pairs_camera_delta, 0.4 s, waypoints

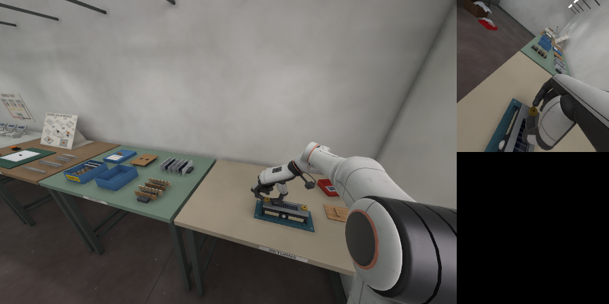R 176 223 696, -3 88 48, -94 -19 29, 15, tips 25 40 155, 24 92 156, 9 61 105, -14 57 94, -30 55 84. Base. Camera 576, 0 -89 -45

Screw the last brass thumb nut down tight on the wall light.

position x=-2 y=+1 z=+1 rotation rx=-1.1 ry=-30.7 rz=-15.2 thumb thumb_x=+0 thumb_y=+0 thumb_z=+0 index index_x=+0 index_y=+0 index_z=+0 middle middle_x=+0 middle_y=+0 middle_z=+0 ring ring_x=+0 ring_y=+0 ring_z=-1 little little_x=+0 little_y=+0 little_z=+0 | base forward=+0 left=+0 turn_left=+0.0
